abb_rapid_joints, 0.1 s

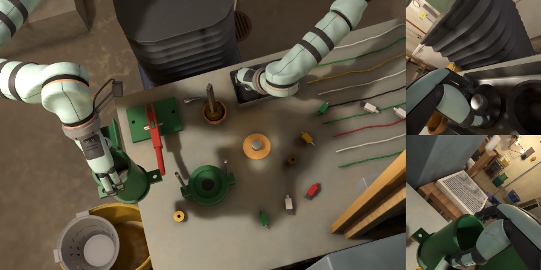R joints 92 66 -54 98 105 -104 85, 571 -207 372, 0 1 -100, 100 0 0, 68, tips 14 0 105, 20 81 105, 5 81 105. L joints 49 51 -62 107 123 -88 -54, 338 130 21, 0 1 -100, 71 71 0, 25, tips 13 -14 104, 13 -67 105, 5 -37 59. Torso joints 245. Base. Camera 879 -21 1303, -33 0 -94, 26 96 -9
T_ROB_R: MoveAbsJ [92.0,65.7,-54.3,98.4,105.1,-103.6,84.9], vmax, fine, tool0;
T_ROB_R: g_MoveTo 68.1;
T_ROB_R: Set_thumb [14.2,0.2,104.7];
T_ROB_R: Set_index [20.1,80.5,105.3];
T_ROB_R: Set_middle [4.9,81.2,105.4];
T_ROB_L: MoveAbsJ [49.4,51.1,-61.5,106.6,123.2,-88.2,-54.4], vmax, fine, tool0;
T_ROB_L: g_MoveTo 25.1;
T_ROB_L: Set_thumb [12.9,-14.4,104.4];
T_ROB_L: Set_index [12.8,-67.0,105.3];
T_ROB_L: Set_middle [5.4,-37.3,59.0];
Set_torso [245.2];
Set_base [0.0,0.0,0.0];

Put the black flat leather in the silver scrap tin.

T_ROB_R: MoveAbsJ [92.7,65.7,-54.3,98.0,105.9,-104.3,85.0], vmax, fine, tool0;
T_ROB_R: g_MoveTo 53.4;
T_ROB_R: Set_thumb [19.2,61.2,83.7];
T_ROB_R: Set_index [17.3,44.8,101.3];
T_ROB_R: Set_middle [4.5,48.9,98.0];
T_ROB_L: MoveAbsJ [49.3,51.1,-61.5,106.6,123.0,-88.1,-54.6], vmax, fine, tool0;
T_ROB_L: g_MoveTo 25.4;
T_ROB_L: Set_thumb [12.5,-14.4,104.4];
T_ROB_L: Set_index [12.4,-68.4,105.3];
T_ROB_L: Set_middle [5.4,-37.1,61.2];
Set_base [0.1,-0.2,0.0];
